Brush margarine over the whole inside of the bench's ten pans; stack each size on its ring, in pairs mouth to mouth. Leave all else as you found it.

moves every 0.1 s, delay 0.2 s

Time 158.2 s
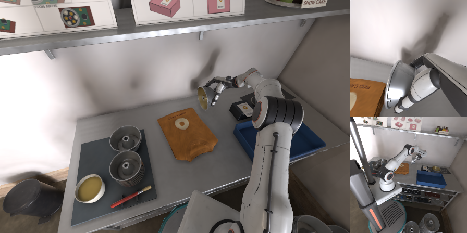C550 R560665434454588492479498598134t521488676i534646678m509639679r486561579l469560572e572578314 E526550

R515489512510489476500
R520490511509489476500
R523492511508488476500
R528493510507488476500
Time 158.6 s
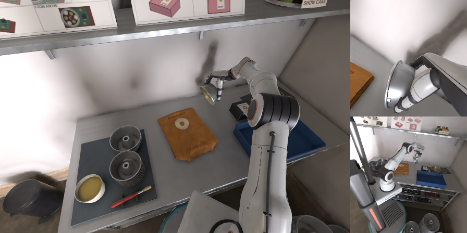C550 R567660441489599501463496593133t522488676i533645678m508639679r486561579l469560572e567574313 E526550

R531494509506488476500
R535495507505489475500
R538495505505489474500
R544494502504491474500
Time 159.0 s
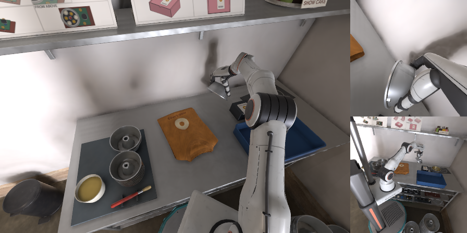C550 R582657447528595513445505583133t523488676i533645678m508639679r486561579l469560572e565574314 E526550

R550493499503493474500
R556492494503498476500
R557492490505502480500
R559492488508506485500t499530505
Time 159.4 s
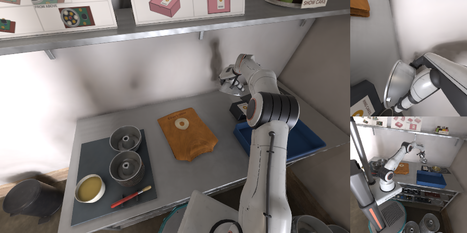C550 R604654448560577522441524577133t523488676i533645678m508639679r486561579l469560572e565573313 E526550

R558495487512508490500
R559500488515507495500
R557504490516505498500
R546506492513502499500
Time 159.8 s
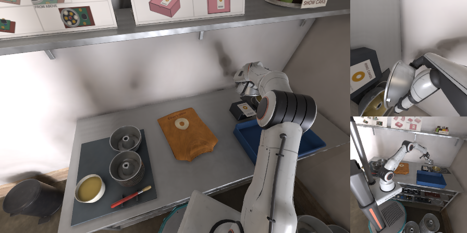C550 R627651445575562525451525584133t522488676i533645678m508639679r486561579l469560572e569568309 E526550

R533508494509500499500
R528506495507500499500
R528505495506499500500
R530507493507498500500
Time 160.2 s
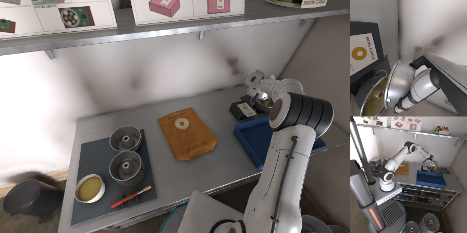C550 R646653442577555533455510589133t522488676i533645678m508639679r486561579l469560572e577569306 E526550

R537512490509497499500
R540514488509496499500
R532512489507496499500
R520507492505498499500
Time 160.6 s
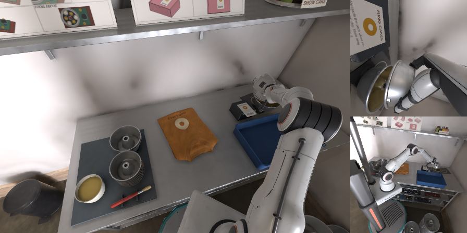C550 R662658440576549542452499588133t522488676i533645678m508639679r486561579l469560572e584573305 E526550

hold
R501499498
R500499499500500499500
R500499499
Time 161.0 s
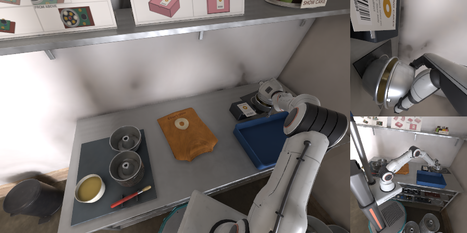C550 R668661438575546547449494586133t522488676i533645678m508639679r486561579l469560572e591577304 E526550

hold
Rt499529505
R499499498500500501500
R497500496500500504500
R496501495500500505500
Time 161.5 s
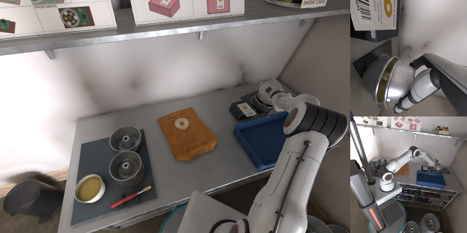C550 R669661437575545547449495586133t522488676i533645678m508639679r486561579l469560572e591577304 E526550

R497503496500500505500
R498505497499500504500
R498506498
R499505498
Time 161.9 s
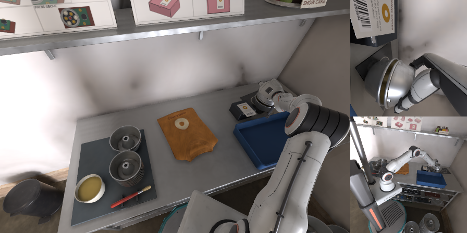C550 R667662436572550547450492586133t522488676i533645678m508639679r486561579l469560572e591576304 E526550

R499505499
R500504499
R499504499
R499504498500500500500
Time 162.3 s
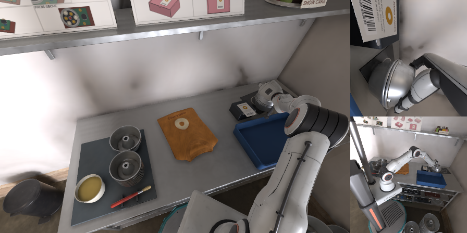C550 R667665436571552547450491586133t521488676i533645678m508639679r486561579l469560572e591577304 E526550

hold
hold
Rt505487496i501510497m500512499
Rt508476491i502510496m501514498
